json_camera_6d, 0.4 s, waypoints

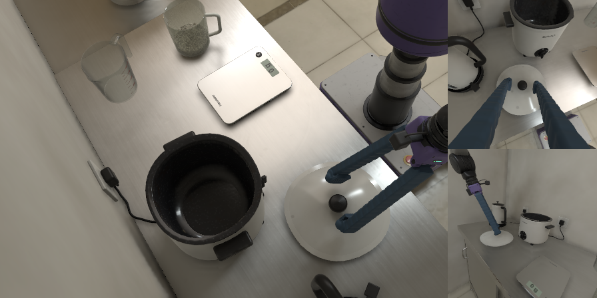R 267 112 1021, -30 44 84, -11 -90 43, 86. Camera 1979, -12 -42 -90
{"arm": {"position": [0.267, 0.112, 1.021], "rotation": [-0.947, -0.042, -0.317, -0.105, -0.896, 0.431], "gripper": 0.086}}

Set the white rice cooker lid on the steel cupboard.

{"arm": {"position": [0.284, 0.077, 0.952], "rotation": [-0.946, -0.038, -0.321, -0.109, -0.897, 0.428], "gripper": 0.100}}
